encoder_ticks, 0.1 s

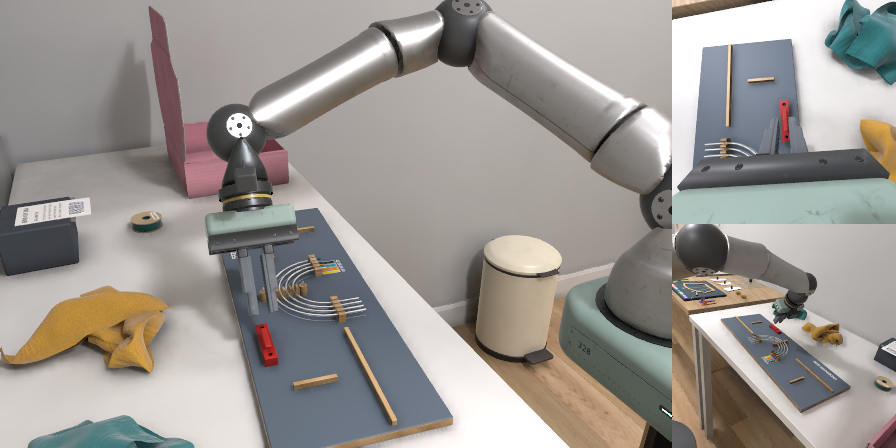R joints 75 64 70 93 -27 66 -89, 526 -186 908, 6 55 -83, 99 -11 0, 13. Torso joints 490. Camera 685 433 1329, -35 -83 -44, -92 39 -1
2898,2771,2840,3102,1741,2796,1035,13,490

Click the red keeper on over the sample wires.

2895,2774,2835,3104,1738,2787,1038,13,490
